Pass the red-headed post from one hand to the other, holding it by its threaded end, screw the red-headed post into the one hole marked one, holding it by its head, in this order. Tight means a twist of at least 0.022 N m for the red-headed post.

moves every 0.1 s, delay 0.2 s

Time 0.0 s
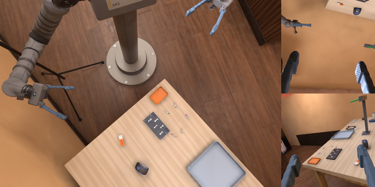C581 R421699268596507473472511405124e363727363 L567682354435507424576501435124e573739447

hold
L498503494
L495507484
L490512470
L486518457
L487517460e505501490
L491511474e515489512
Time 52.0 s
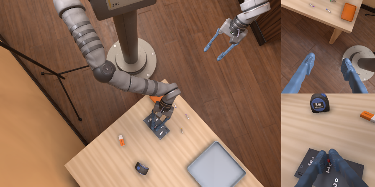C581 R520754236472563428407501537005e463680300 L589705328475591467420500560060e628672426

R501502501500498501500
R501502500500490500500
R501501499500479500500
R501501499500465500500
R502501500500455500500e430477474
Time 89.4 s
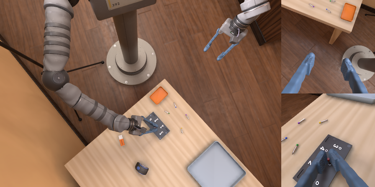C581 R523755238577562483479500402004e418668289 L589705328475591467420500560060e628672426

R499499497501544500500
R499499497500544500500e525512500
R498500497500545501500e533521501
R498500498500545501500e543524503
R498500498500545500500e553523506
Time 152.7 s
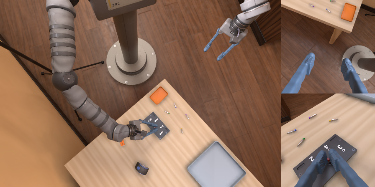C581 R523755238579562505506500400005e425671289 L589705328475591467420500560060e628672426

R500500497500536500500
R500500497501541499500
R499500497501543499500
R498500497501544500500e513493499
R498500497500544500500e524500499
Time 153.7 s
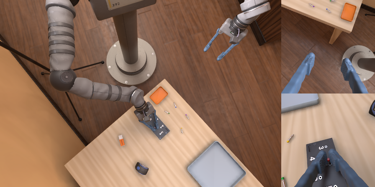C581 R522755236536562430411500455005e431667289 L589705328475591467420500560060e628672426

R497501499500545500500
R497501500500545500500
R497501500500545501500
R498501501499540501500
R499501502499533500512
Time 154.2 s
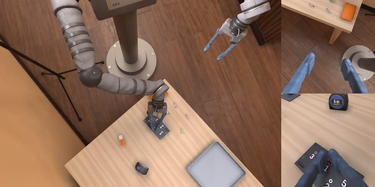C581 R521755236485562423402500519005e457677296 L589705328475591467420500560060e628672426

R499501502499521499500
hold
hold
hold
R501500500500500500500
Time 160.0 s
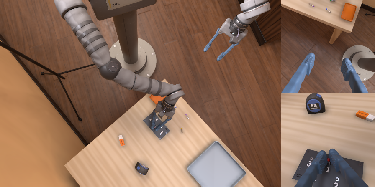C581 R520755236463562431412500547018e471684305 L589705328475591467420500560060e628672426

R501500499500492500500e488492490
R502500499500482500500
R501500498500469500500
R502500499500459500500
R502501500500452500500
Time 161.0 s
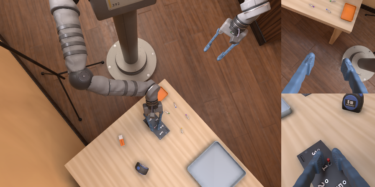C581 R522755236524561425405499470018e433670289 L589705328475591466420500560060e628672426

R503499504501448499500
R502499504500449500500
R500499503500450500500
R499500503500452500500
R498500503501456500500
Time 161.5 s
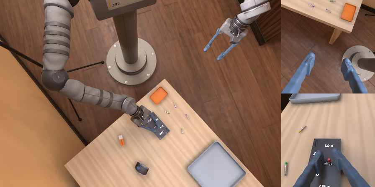C581 R524755237568562461451500413018e418664288 L589705328475591466420500560060e628672426

R499500503501462500500
R499499502500473500482
R499499502500485500500
hold
hold
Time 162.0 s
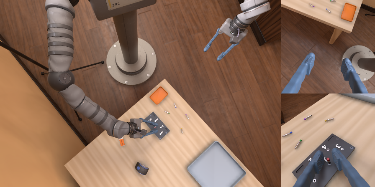C581 R523755238578562503504500400018e425671289 L589705328475591467420500560060e628672426

hold
hold
R501500500500504500500
R500500499500512500500
R501500498500522499500
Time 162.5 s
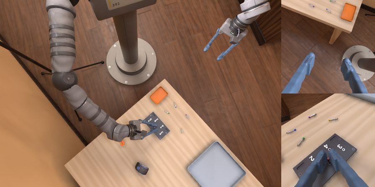C581 R523755238578562505507500400005e426671289 L589705328475591467420500560060e628672426

R501500497500533499500
R500500497501540499500
R499500497501543500500e495486499
R499500497501544500500e507494499
R498500497500544501500e518502499
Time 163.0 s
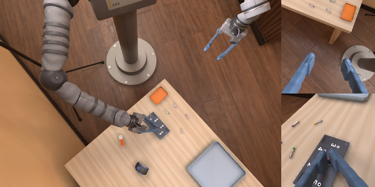C581 R523755237573561469460500408005e417665288 L589705328475591467420500560060e628672426

R498500498500545501500e528508500
R498500498500545500500e538514501
R497500498500545500500e547517503
R497501498500545500500
R497501499500545500500
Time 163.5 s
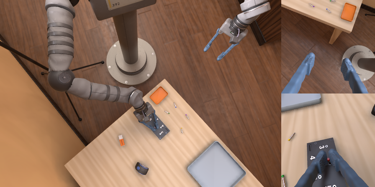C581 R522755236538562431412500452005e428668289 L589705328475591467420500560060e628672426

R497501499500545500500
R497501500500545501500
R497501500500545501500
R497501501500542500500
R498501501499535500500
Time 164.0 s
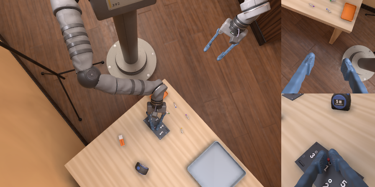C581 R521755236488562422401499515005e454678296 L589705328475591467420500560060e628672426

R499501502499525500512
hold
hold
R500501501500501499500
hold
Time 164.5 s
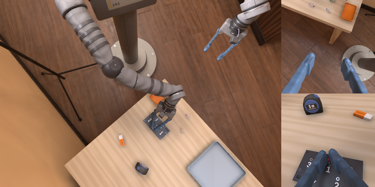C581 R520755236462561431412499548012e471684306 L589705328475591467420500560060e628672426

hold
R501500499500495500500e492494493
R502500499500486500500e477488483
R501500498500474500500
R501500499500463500500
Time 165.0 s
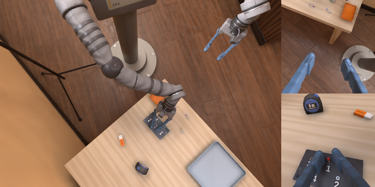C581 R521755236466561429410500543018e469683304 L589705328475591467420500560060e628672426

R502500500500455500500
R503500501501451500500
R504500501501449500500e426473479
R504500502501448500500e430473485
R504500503501447500500e436474491
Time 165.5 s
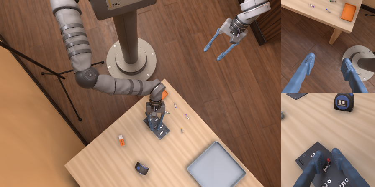C581 R522755236513561422402499483018e441673291 L589705328475591466420500560060e628672426

R503500504501447500500e444478495
R503500504501448499500e455482499
R502500504501448499500
R501500504500450499500
R499499503500451500500
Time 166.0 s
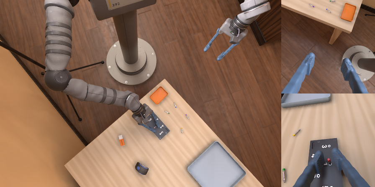C581 R524755237563562453440500420018e419665288 L589705328475591466420500560060e628672426

R499500503500454500500
R498500502501460500500
R498500503501468500500
R498500502501480500500
hold
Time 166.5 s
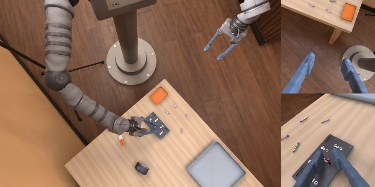C581 R523755238579562499499500400018e423670289 L589705328475591467420500560060e628672426

hold
hold
hold
R495494500
R490487499
R482476498
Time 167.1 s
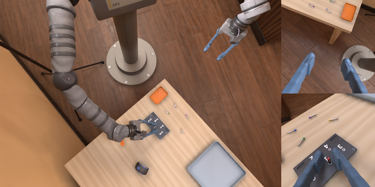C581 R523755238578562506507500400018e425672289 L589705328475591467420500560060e628672426

R478468499500500500540
R475462499500500500540
R475460499500499500540
R475459499500499500540
R476460499500499500526e471477505
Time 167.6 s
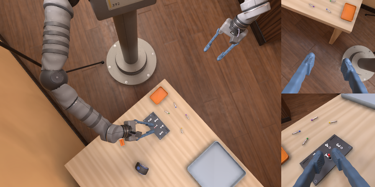C581 R515743238579562505506500400023e414661289 L589705328475591467420500560060e628672426

R476459499
R477460498
R481465498
R485473499
R491484500
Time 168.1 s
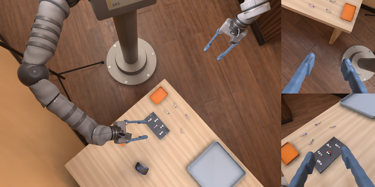C581 R505726237579562505507499400060e403650291 L589705328475591467420500560060e628672426

hold
hold
hold
hold
hold
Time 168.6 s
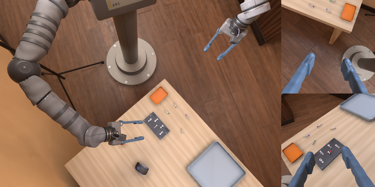C581 R502721237579562506507500400060e401648292 L589705328475591467420500560060e628672426

hold
hold
hold
hold
hold
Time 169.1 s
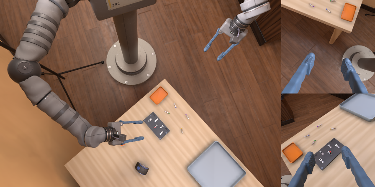C581 R502721237579562506507500400060e401648292 L589705328475591467420500560060e628672426

hold
hold
hold
hold
hold
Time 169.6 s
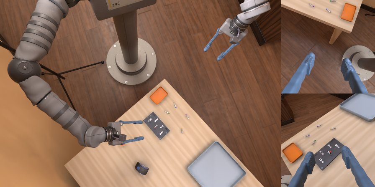C581 R502721237579562506507500400060e401648292 L589705328475591467420500560060e628672426

done
